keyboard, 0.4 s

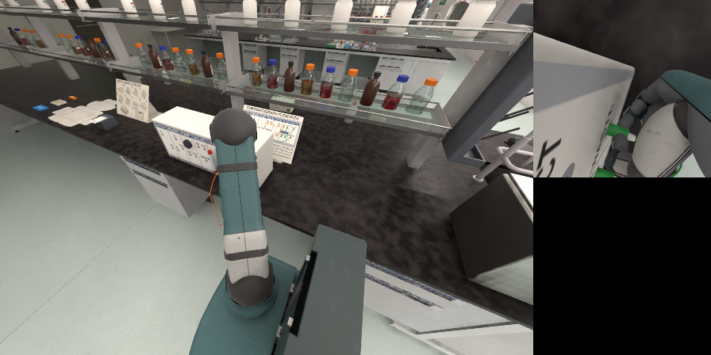R -124 691 677, -43 46 78, 45 85 -26, 1, tips 16 35 106, 18 57 108, 7 45 63. Base. Head -66 46. Camera 1595, 0 72 70, 100 0 0

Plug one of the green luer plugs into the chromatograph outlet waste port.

> a1 z9 thumb -2 -16 5 index -3 18 4 middle 0 0 2
